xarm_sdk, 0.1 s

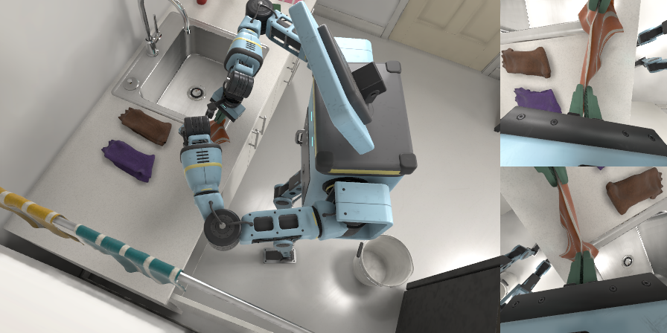R 381 -141 1063, 32 4 -95, 78 -58 24, 2. L 452 -30 1062, 12 -25 -96, -78 57 -24, 5. Base. Camera 314 567 2173, -5 -43 -90, -100 -5 7
right.set_servo_cartesian([381.2, -141.3, 1062.6, 165.7, -12.6, 56.8])
right.set_gripper_position(17)
left.set_servo_cartesian([451.8, -29.9, 1062.1, -165.8, -7.4, -128.1])
left.set_gripper_position(37)
base.move(0.0, 0.0, 0.0)

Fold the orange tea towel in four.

right.set_servo_cartesian([366.8, -116.8, 1062.8, 166.7, -12.8, 60.1])
right.set_gripper_position(16)
left.set_servo_cartesian([428.7, 0.1, 1061.5, -166.8, -7.4, -124.6])
left.set_gripper_position(16)
base.move(0.1, -0.2, 0.0)
